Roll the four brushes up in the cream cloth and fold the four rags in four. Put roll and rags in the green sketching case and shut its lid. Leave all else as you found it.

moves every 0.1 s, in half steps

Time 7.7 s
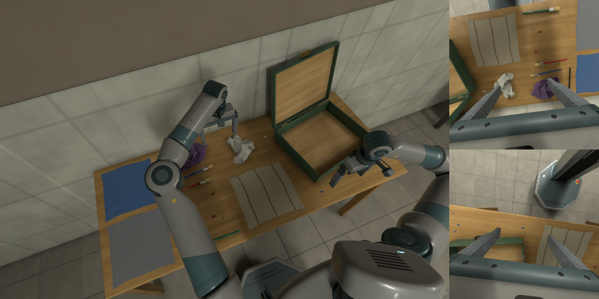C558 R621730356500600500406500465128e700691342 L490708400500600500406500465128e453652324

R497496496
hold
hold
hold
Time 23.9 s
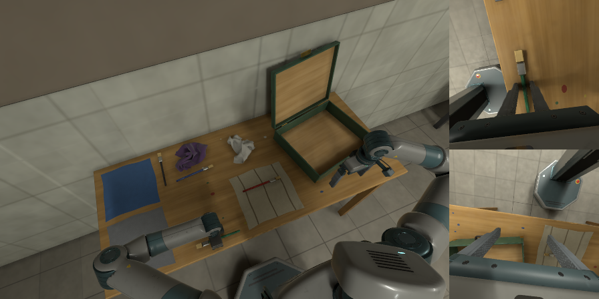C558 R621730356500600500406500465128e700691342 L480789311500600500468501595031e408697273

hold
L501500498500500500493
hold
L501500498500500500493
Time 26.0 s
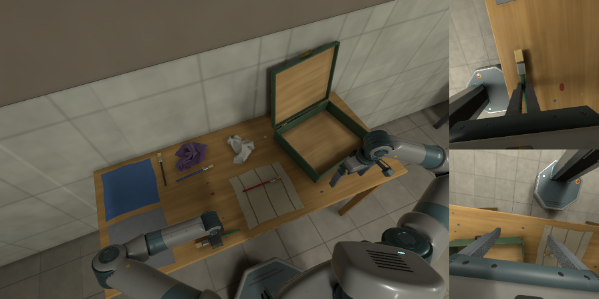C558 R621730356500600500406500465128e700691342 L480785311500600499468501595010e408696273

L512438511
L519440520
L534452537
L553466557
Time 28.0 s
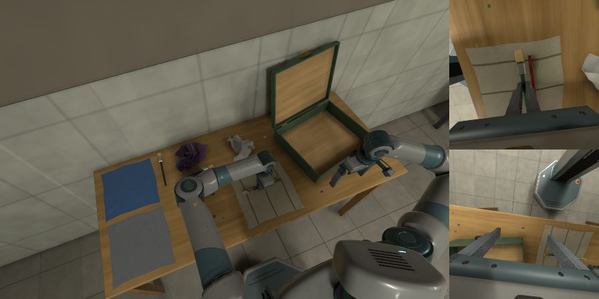C558 R621730356500600500406500465128e700691342 L537779371500600499465501594010e463695329

L521542523
L512536511
L505526503
L500516500
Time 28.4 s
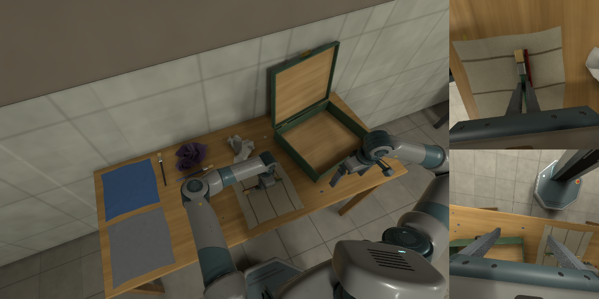C558 R621730356500600500406500465128e699691343 L539785374500600500465500594010e468699330

L498508499
hold
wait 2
L499498497500500500508
hold
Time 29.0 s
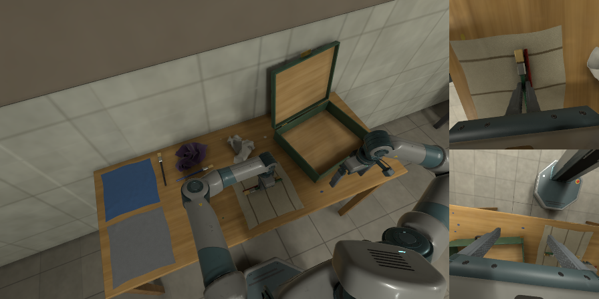C558 R621730356500600500406500465128e700691342 L539785374500600500465500594010e468700330

L499500497500500500510
L499500497500500500503
hold
hold
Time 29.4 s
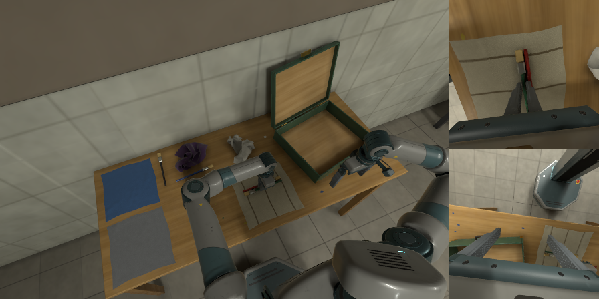C558 R621730356500600500406500465128e700691342 L539786374500600500465500594013e468700330

L499498497500500500505
hold
hold
hold
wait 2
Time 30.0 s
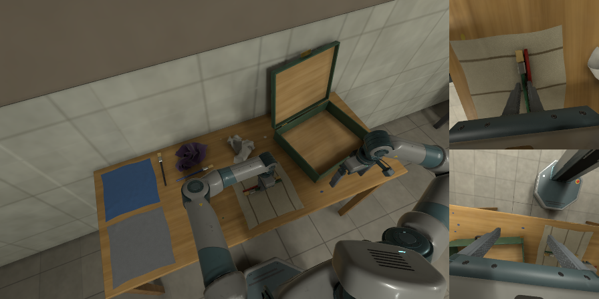C558 R621730356500600500406500465128e700691342 L539786374500600500465500594018e468700330

L498488499
L496476498
L494456499
L488444500
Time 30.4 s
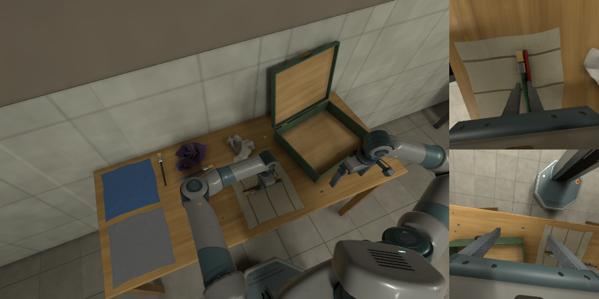C558 R621730356500600500406500465128e700691342 L539782374500600500465500594018e467699330

L468444508
L444452515500498500503
L414468524
L390478531500496500500
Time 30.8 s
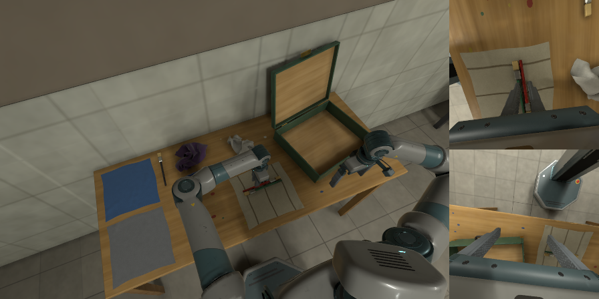C558 R621730356500600500406500465128e700691342 L529775377500600500465500594021e461694329

L378486536e436482472
L372488537e440484472
L371490539500498500500e446484473
L371490539500496500503
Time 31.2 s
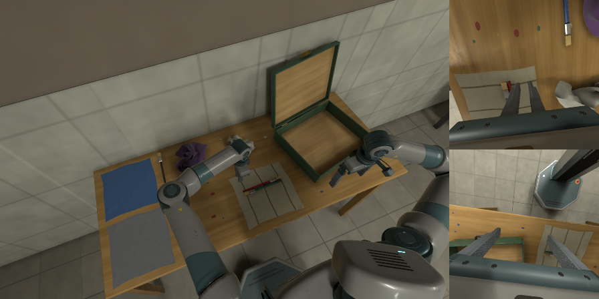C558 R621730356500600500406500465128e700691342 L508773383500600499463501593024e451691324

L370490538
L370490538
L370490538502496501500
L370490538502496501503
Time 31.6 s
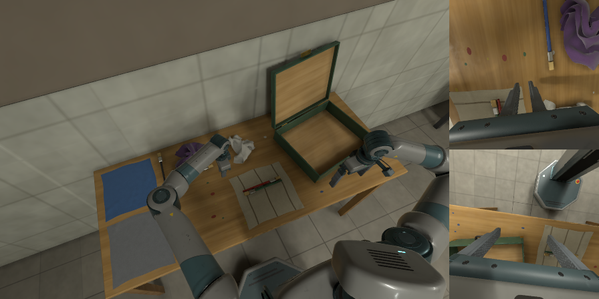C558 R621730356500600500406500465128e700690342 L487772390501600499461501592027e443690319

L370490538
L372492537e488494493
L381498535500498500500e496496498
L394508531
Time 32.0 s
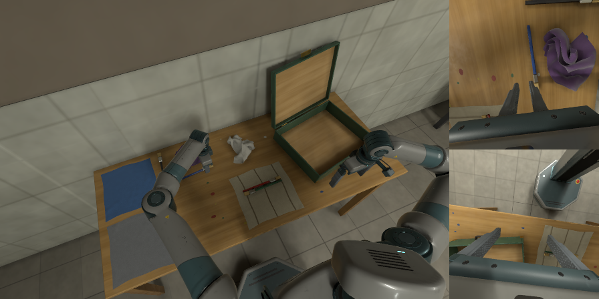C558 R621730356500600500406500465128e700690342 L466771396501600499460501592027e440689317

L417526523502498501500
L439538516
L458540511
L471532507
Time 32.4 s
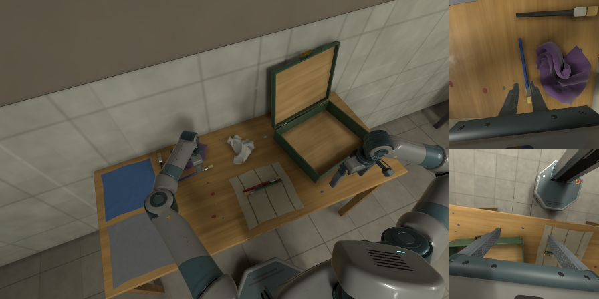C558 R621730356500600500406500465128e700691342 L456777400501600499460501592027e441692317

L483520502
hold
hold
hold
hold
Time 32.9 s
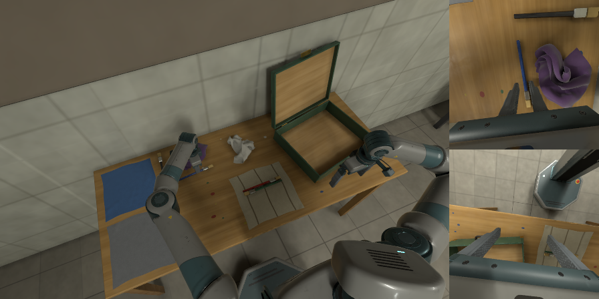C558 R621730356500600500406500465128e700691342 L455779400500600500460500591027e442694317

L498508499
L498518499
L498532499
L501542498
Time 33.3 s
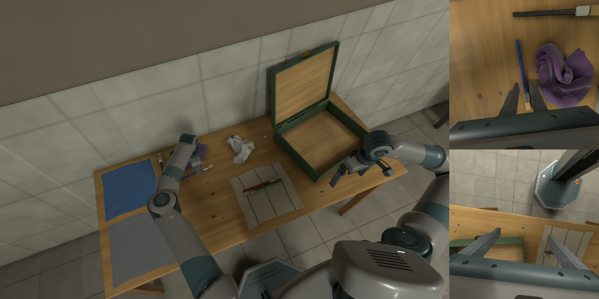C558 R621730356500600500406500465128e700691342 L454782400500600500460500592027e443695318

L501542498
L501536498
L499524497
L497516496
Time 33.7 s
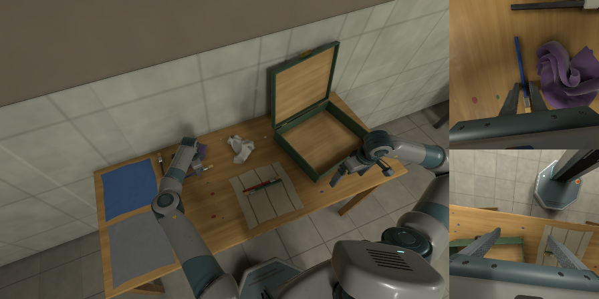C558 R621730356500600500406500465128e700691342 L455788400500600500460501591027e445699318

hold
L499502497
hold
hold
L499500497500500500493
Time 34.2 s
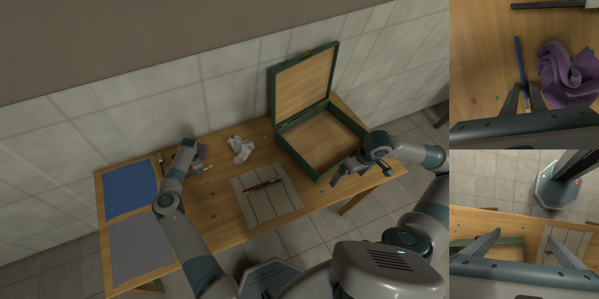C558 R621730356500600500406500465128e700691342 L455789400500600500460500591027e445700318

hold
L499500497500500500493
L499500497500500500493
L499500497500500500494
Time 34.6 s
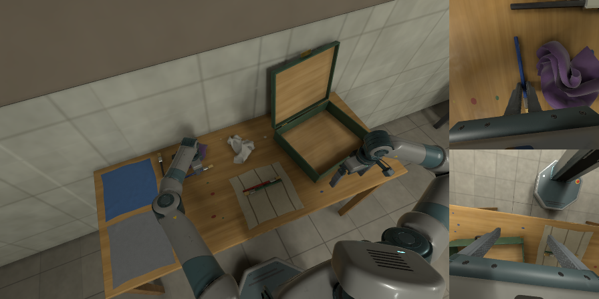C558 R621730356500600500406500465128e700691342 L454789401500600500460500591011e445700318

L500500496500500500495
L500500496500500500496
hold
hold
L500500496498500499504
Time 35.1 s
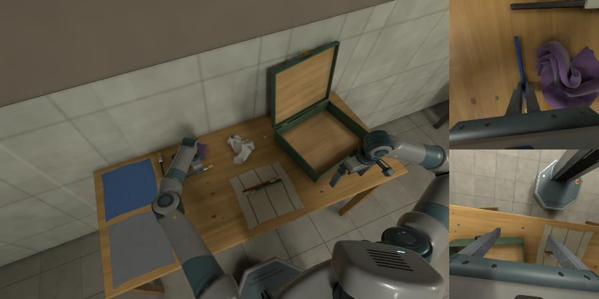C558 R621730356500600500406500465128e700691342 L455789401500600500459500591010e445700318

hold
hold
hold
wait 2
L500492496
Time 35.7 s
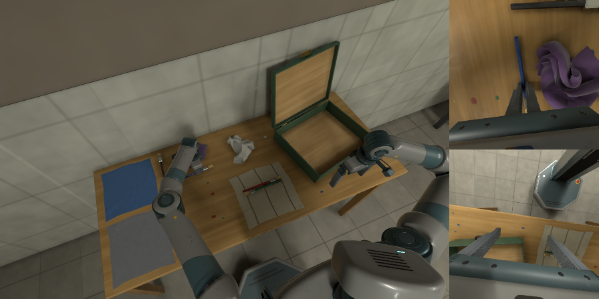C558 R621730356500600500406500465128e700691342 L455789401500600500459500591010e445700318

L503480495
L505460491e491476500
L508442490e484462496
L511434488
